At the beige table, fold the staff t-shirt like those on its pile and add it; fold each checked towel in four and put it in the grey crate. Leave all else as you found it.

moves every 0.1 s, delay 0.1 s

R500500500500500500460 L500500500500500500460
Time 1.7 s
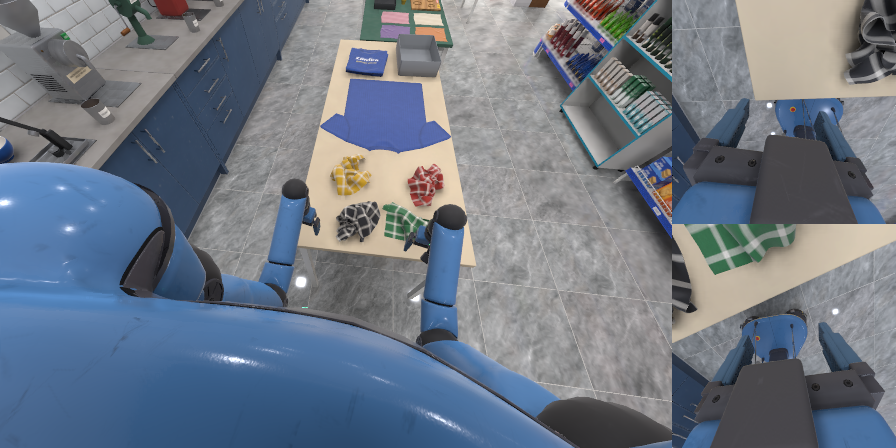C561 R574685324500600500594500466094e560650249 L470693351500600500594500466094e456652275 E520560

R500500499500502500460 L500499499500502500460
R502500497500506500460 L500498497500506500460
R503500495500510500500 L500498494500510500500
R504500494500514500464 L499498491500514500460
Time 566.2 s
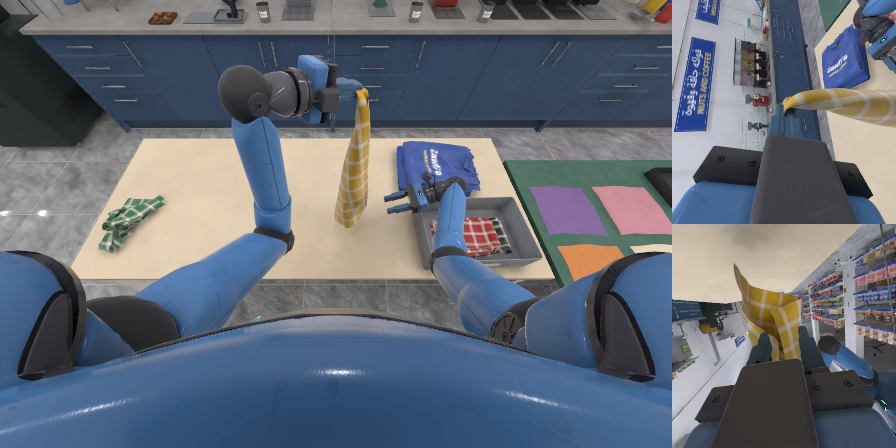C562 R545671357405529488513501401040e572638291 L511570363576531558479595477003e462628305 E500562

R498500501500499500500 L497500498500510500500
L497500498500511500500
R499500500 L497499499500511500500
R498501500500499500500 L497499499500511500500
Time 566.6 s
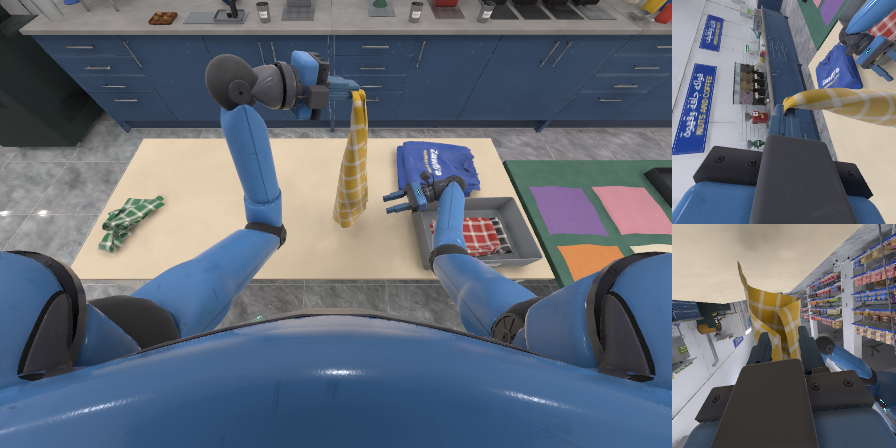C562 R544672358405529487514501401040e572637293 L510570362584531545475595481003e457627307 E500562

R496501500 L497499498500511500500
R495500500500498500500 L497500498500511500500
R495500500 L497499498500511500500
R496500500500499500500 L497499498500510500500
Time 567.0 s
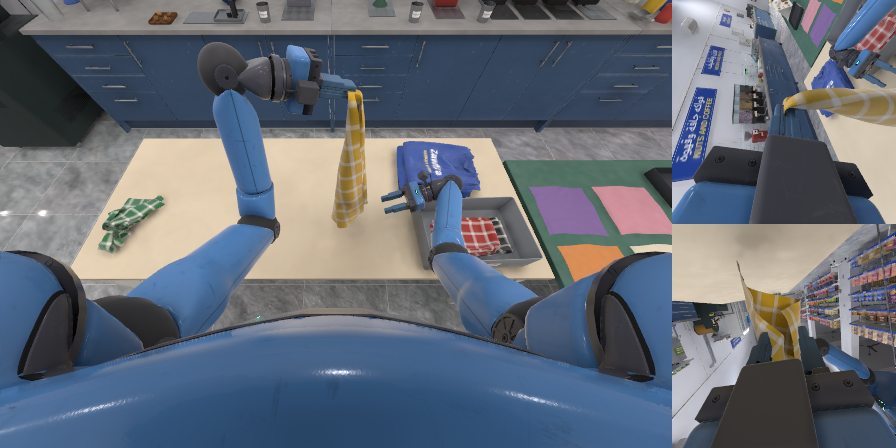C562 R542672358406529484517501401040e572636293 L508570362590531530472595485003e453624310 E500562

R496501500500499500500 L497499498500510500500
R496500500500498500500 L497499498500511500500
R496500500 L496499498500511500500
R495500501500499499500 L496500498500511500500
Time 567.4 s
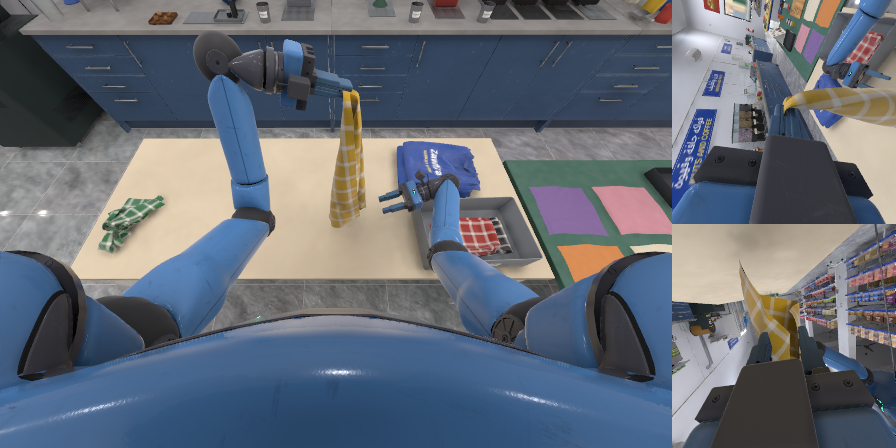C562 R540672358406529482519500402040e571636295 L507569361594531514470595490003e450621313 E500562

R495501500500498499500 L496499499500511500500
R496500500500498500500 L496499498500510500500
R496500500 L497499498500510500500
R495500500500499500500 L497499498500511500500
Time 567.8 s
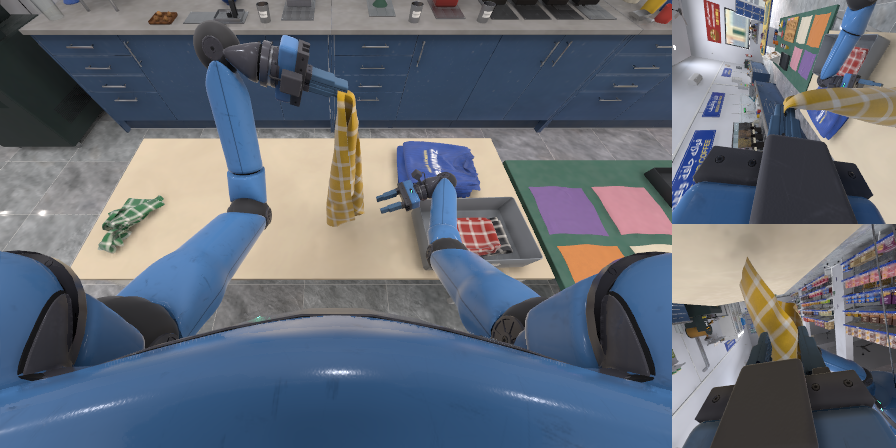C562 R538673358407530480521500402040e571635296 L505569360595531499469595495003e448618316 E500562

R496501500500498500500 L496499498500511500500
R497500500 L497499498500508500500
R497500500 L498499499500505500500
L499500499500503500500
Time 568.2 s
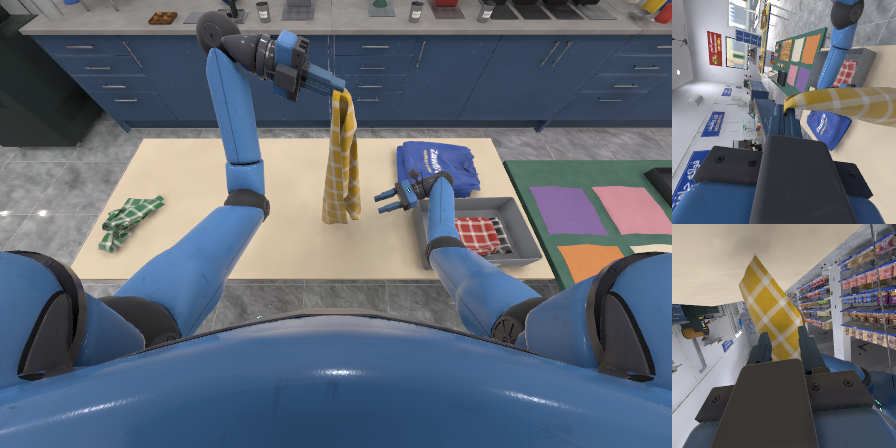C562 R537673358407530478523500403040e570634297 L504569360594531485469595499003e448614319 E500562

hold
hold
hold
hold
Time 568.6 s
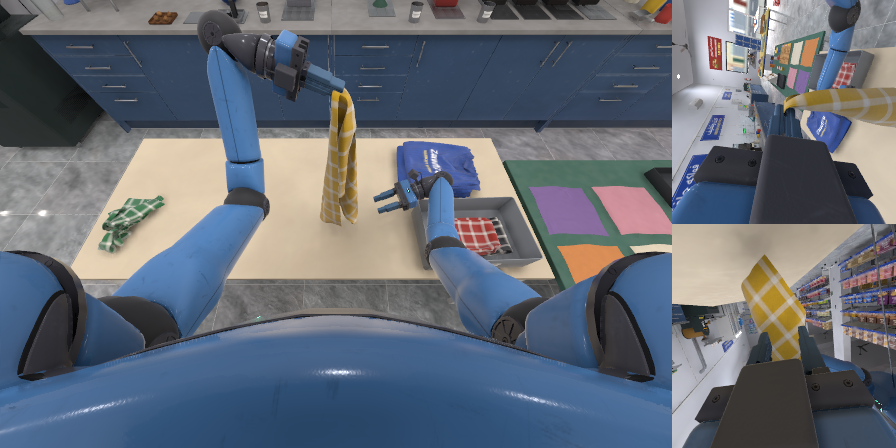C562 R536673358407530478523500403040e570635297 L504569360594531484469595500003e448613319 E500562

hold
L501500500
hold
hold
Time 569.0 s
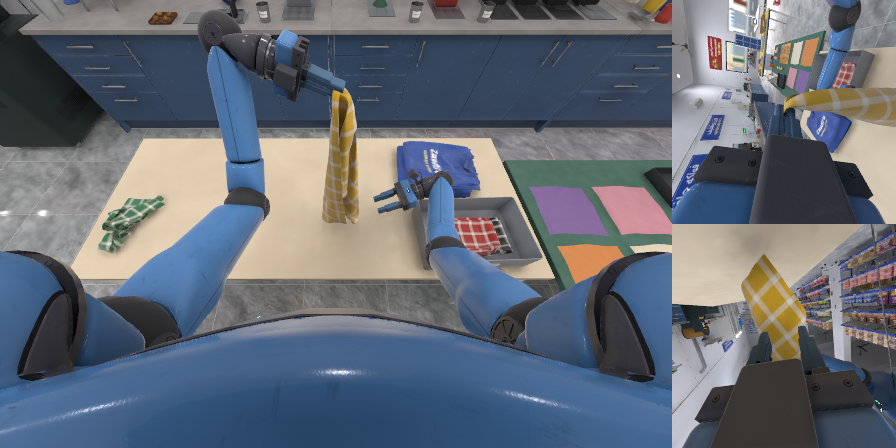C562 R536673358407530479523500403040e570635297 L504569360594531484469595500003e448613319 E500562

L500499499
hold
hold
hold
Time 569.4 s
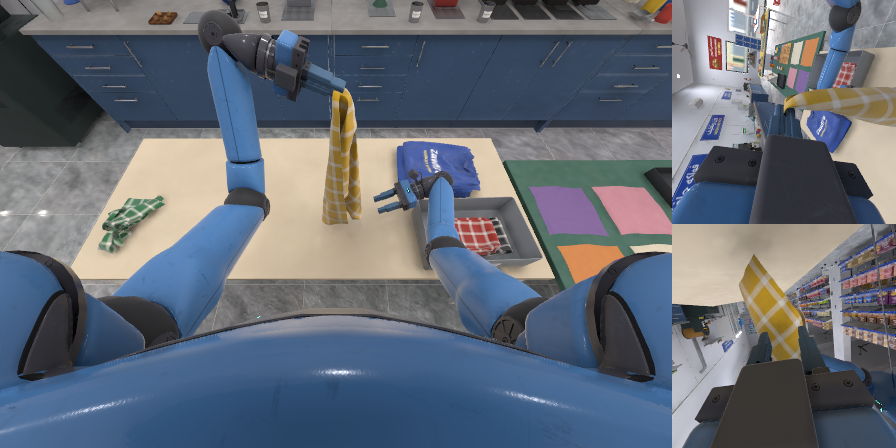C562 R536673358407530479523500403040e570635297 L504569360594531484469595500003e448613319 E500562

hold
hold
hold
hold
